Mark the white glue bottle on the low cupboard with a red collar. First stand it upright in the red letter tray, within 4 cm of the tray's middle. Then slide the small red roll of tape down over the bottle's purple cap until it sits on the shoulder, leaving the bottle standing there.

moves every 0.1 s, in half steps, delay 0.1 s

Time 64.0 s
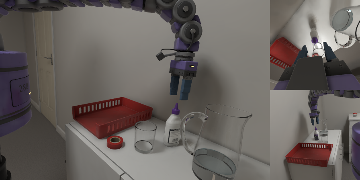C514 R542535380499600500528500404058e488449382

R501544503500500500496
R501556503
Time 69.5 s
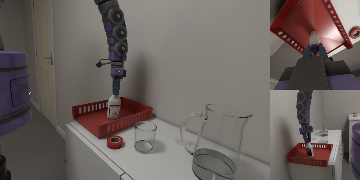C514 R477550431499600500528500404028e458432417

hold
hold
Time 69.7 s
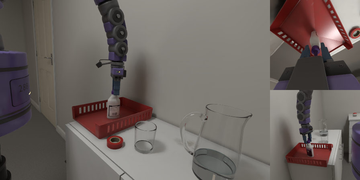C514 R477550431499600500528500404049e458432417

hold
hold
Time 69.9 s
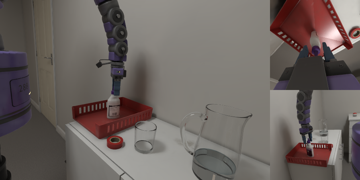C514 R477550431499600499528500404051e458432417

hold
hold
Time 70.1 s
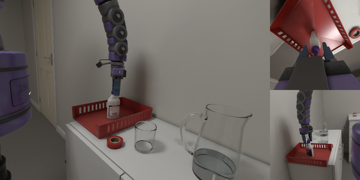C514 R477550431499600499527500404051e458432417

hold
hold
hold
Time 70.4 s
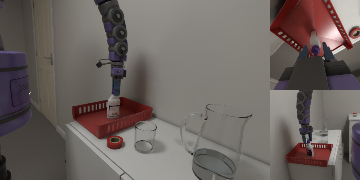C514 R477550431499600499528500404051e458432417

R500496496
hold
R499498497
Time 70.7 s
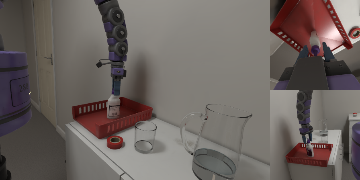C514 R477550430499600499528500404051e458432417

hold
R499496497500500500528
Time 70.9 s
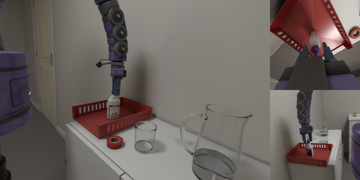C514 R477550430499600499528500404051e458432417

R499482497
R499462497
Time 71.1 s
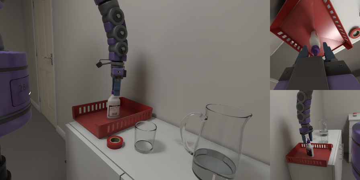C514 R477549430499600499528500404059e458432417

R500438489500502500500
R503420477500506500500
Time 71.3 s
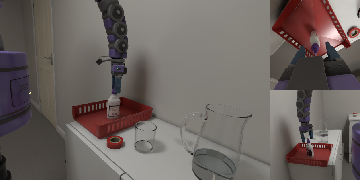C514 R477544430499600499527500404077e457429416

R506434448500512500500
R510468418500520500500
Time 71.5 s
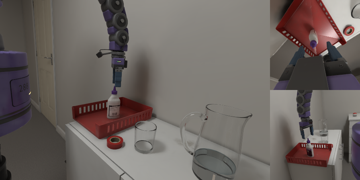C514 R478536427500600500525500403079e454422413

R514502402499526502500
R515524400499528502500
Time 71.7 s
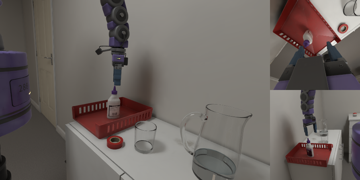C514 R480535415499600500513500401079e456419402

R513538404500528500500
R512542408500526500500
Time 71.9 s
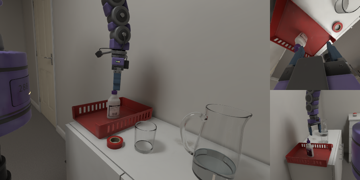C514 R481539404499600500503500400079e460422394

R513548410500526500500
R511554414498526499500
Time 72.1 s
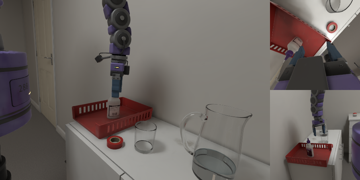C514 R483545395499600501493501400079e463426387

R508558417498526499500
R507560423499526497500
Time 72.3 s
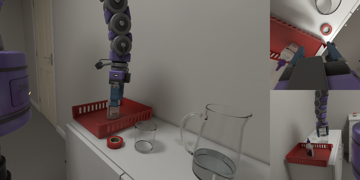C514 R484550388499600500485500401079e465429384

R507558434501522498500
R505558444500520500500
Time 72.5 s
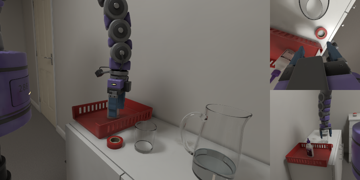C514 R485557380499600500476500403079e468435377

R506552459498512499500
R501546477
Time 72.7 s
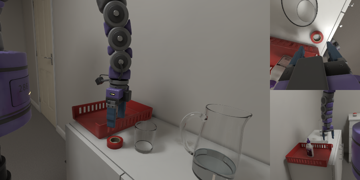C514 R486563374499600501469500405079e471441372

R500536489
R499526497
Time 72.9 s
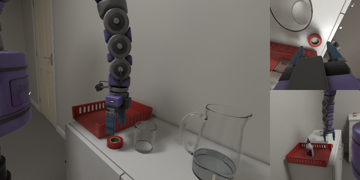C514 R486568372499600500469500405079e473446370

R497514501
hold
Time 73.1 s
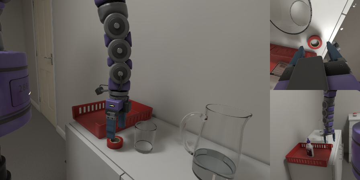C514 R487571372499600500469500405079e474450370

R496498500
hold
hold
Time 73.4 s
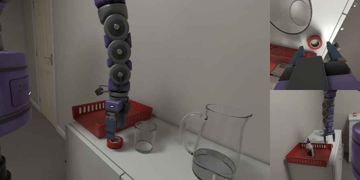C514 R486571372499600500469500405079e474450370

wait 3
R497498501
hold
hold
R497514503
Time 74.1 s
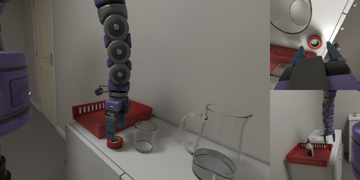C514 R486571372499600500469500405079e474450370

R494530504500502500497
R497538503
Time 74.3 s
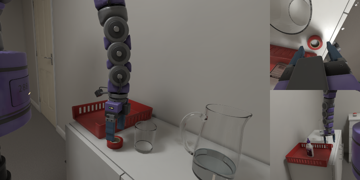C514 R486574372499600500469500405079e474451370

R499536502
R497528501
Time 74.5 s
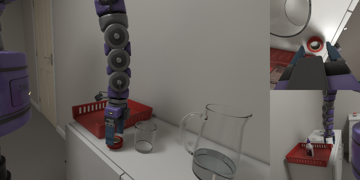C514 R486579372499600500468499405076e476458371

R498518499
R500508500
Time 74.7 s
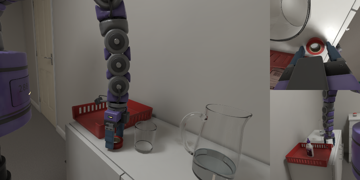C514 R486582372499600500468499405076e476459371

hold
R500498500501500498496
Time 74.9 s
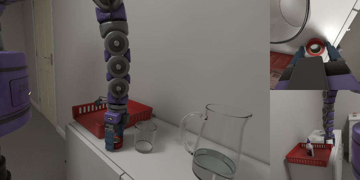C514 R486583372499600500468499405076e476460371

R498496499
R498496499500500500496
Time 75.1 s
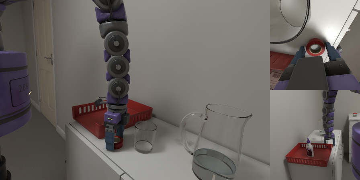C514 R486583372499600500468500405072e476460371

R497496501500500500496
R497498501500500500496
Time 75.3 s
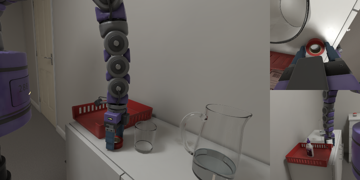C514 R486582372499600500468500405068e476460371

R498498499500500500496
R498498499500500500496
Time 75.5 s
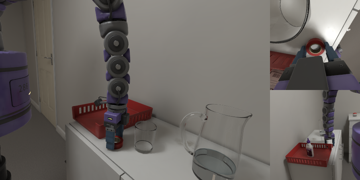C514 R486582372499600500468500405064e476460371

R498496499500500500496
R497496501500500500496
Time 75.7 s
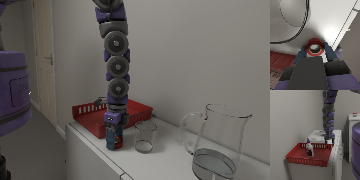C514 R486582372499600500468500405061e476460371

hold
R500498500500500500496
hold
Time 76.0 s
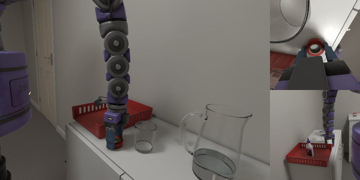C514 R486582372499600500468500405061e476460371

hold
hold
R497474501
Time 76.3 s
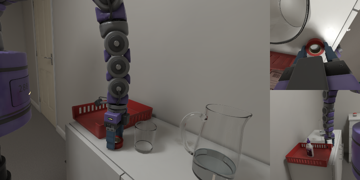C514 R486582372499600500468500405061e476460371

R497448501
R495426507
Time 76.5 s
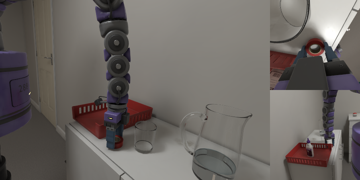C514 R486581372499600500468500405061e476458371

R495410517
R494404532
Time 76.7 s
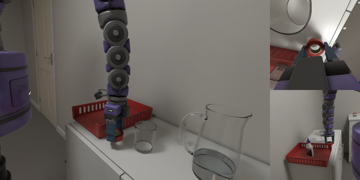C514 R486573373500600500468500405061e474451371

R489406543
R486414557
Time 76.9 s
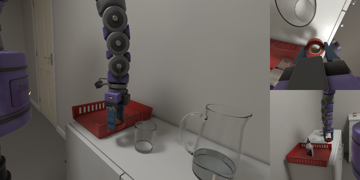C514 R485562376500600500468500405061e471441374

R486420568
R480430576
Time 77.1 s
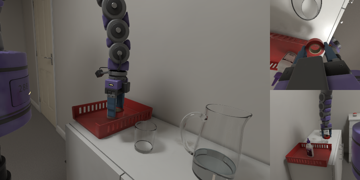C514 R484553382500600500468500405061e467433379

R480436582
R479446589
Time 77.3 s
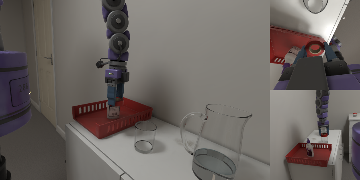C514 R482544392500600500468500405061e460423390

R478454592
R477460594
